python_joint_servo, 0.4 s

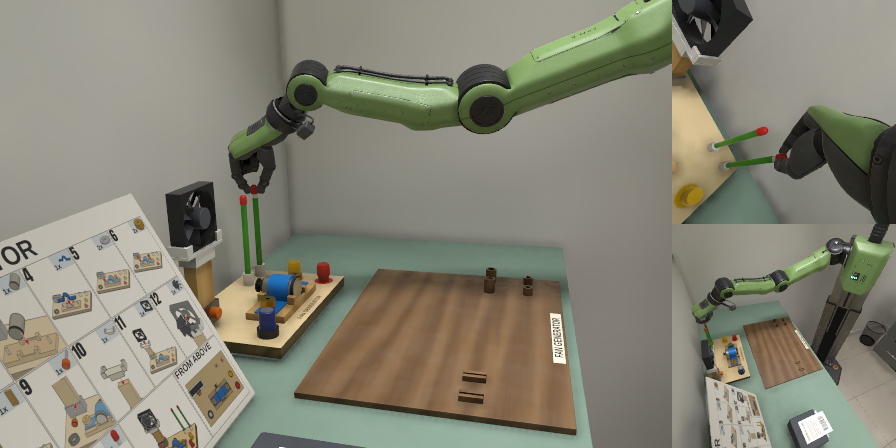R joints 55 37 42 -62 -6, 626 -622 195, -15 -38 -91, 90 -43 3, 0, tips 15 37 124, 16 59 125, 7 45 63, -10 43 56. Torso joints 784. Base. Camera 963 453 428, -41 -87 -27, -90 43 -3
arm.servo_j([0.959, 0.647, 0.726, -1.074, -0.109])
arm.gripper.move(0.000)
arm.move_thumb(0.015, 0.037, 0.124)
arm.move_index(0.016, 0.059, 0.125)
arm.move_middle(0.007, 0.045, 0.063)
arm.move_ring(-0.010, 0.043, 0.056)
torso.move(0.784)
base.move(0.000, 0.000, 0.000)

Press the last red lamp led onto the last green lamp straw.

arm.servo_j([0.952, 0.646, 0.728, -1.069, -0.105])
arm.move_thumb(0.016, 0.052, 0.118)
arm.move_index(0.019, 0.044, 0.120)
arm.move_ring(-0.010, 0.042, 0.056)
